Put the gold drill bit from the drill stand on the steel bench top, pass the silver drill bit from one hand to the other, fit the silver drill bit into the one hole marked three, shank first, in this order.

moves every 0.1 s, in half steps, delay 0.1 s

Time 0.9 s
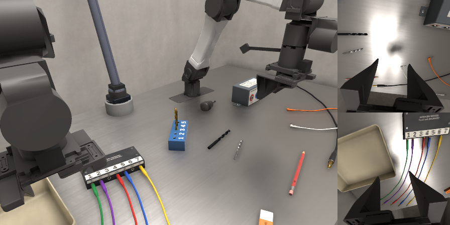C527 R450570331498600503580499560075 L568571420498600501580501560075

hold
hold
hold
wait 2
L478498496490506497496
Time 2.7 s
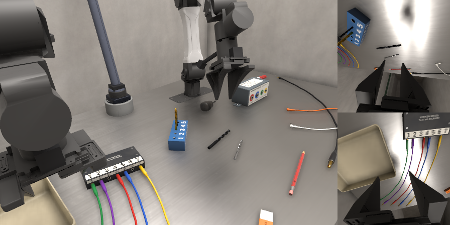C527 R450570331498600503580499560075 L531569414508582444596509527036

L425496493466520489494
L424496494466518489500
L424496494466518489494
L423496492466520489500
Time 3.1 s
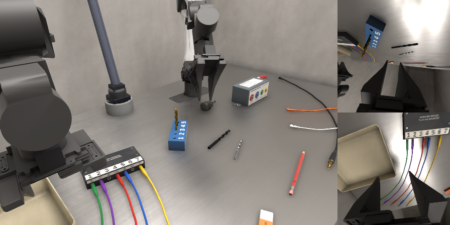C527 R450570331498600503580499560075 L517568413505568427599506512024

L424498490464520488496
L432498491466518489500
L442498493472516491500
L465498496482512494500
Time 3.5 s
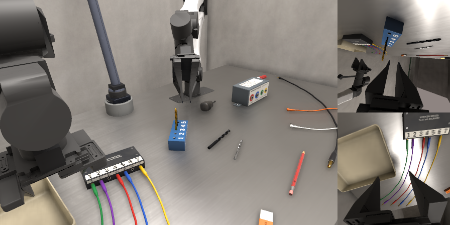C527 R450570331498600503580499560075 L504567411499550413600500499020

L484500498491506496500
L496502502
hold
L500504500
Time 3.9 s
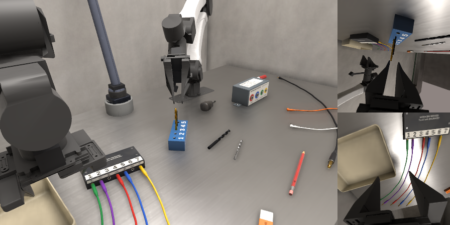C527 R450570331498600503580499560075 L500567410497545411600498495020

L497512488498500499500
L494522475497500500500
L494530468
L494526468499500502500
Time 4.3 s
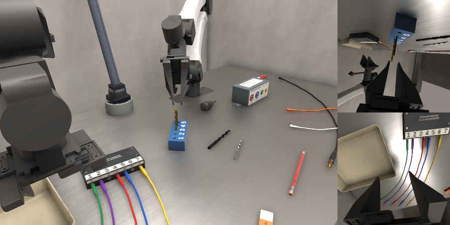C527 R450570331498600503580499560075 L500568407497544410600499496020

L496516466497500500500
L497506468497500500500
L498500476497500500500
hold
